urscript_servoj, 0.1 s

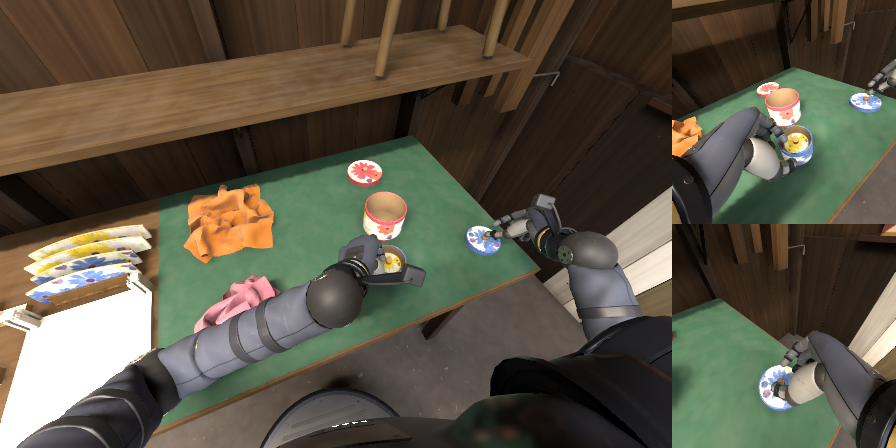R joints -27 29 37 119 36 -57 58, 411 -498 785, 51 32 -80, 54 -84 0, 15, tips 15 25 124, 15 68 125, 6 44 74, -10 40 66, -21 39 60. L joints 34 3 -74 117 1 -82 80, 364 -185 823, 1 -47 -88, -97 22 -13, 16, tips 15 -25 125, 16 -69 126, 6 -43 71, -10 -42 64, -21 -38 58. Torso joints 613. Camera 122 -20 1318, 60 -16 -79, -27 -96 0
servoj([-0.4714, 0.5142, 0.6486, 2.0798, 0.6238, -0.9922, 1.0037]) # right
rq_move(214) # right
set_thumb([0.015, 0.025, 0.124]) # right
set_index([0.015, 0.068, 0.125]) # right
set_middle([0.006, 0.044, 0.074]) # right
set_ring([-0.010, 0.040, 0.066]) # right
set_little([-0.021, 0.039, 0.060]) # right
servoj([0.6004, 0.0571, -1.3002, 2.0388, 0.0184, -1.4268, 1.3936]) # left
rq_move(213) # left
set_thumb([0.015, -0.025, 0.125]) # left
set_index([0.016, -0.069, 0.126]) # left
set_middle([0.006, -0.043, 0.071]) # left
set_ring([-0.010, -0.042, 0.064]) # left
set_little([-0.021, -0.038, 0.058]) # left
set_torso([0.613])

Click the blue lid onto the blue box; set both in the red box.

servoj([-0.4701, 0.5156, 0.6485, 2.0817, 0.6224, -0.9959, 1.0058]) # right
set_middle([0.006, 0.043, 0.074]) # right
servoj([0.6409, 0.1420, -1.3282, 2.2008, 0.0143, -1.5197, 1.3280]) # left
rq_move(214) # left
set_index([0.016, -0.068, 0.125]) # left
set_middle([0.006, -0.043, 0.073]) # left
set_ring([-0.010, -0.041, 0.064]) # left
set_little([-0.021, -0.039, 0.059]) # left
set_torso([0.612])
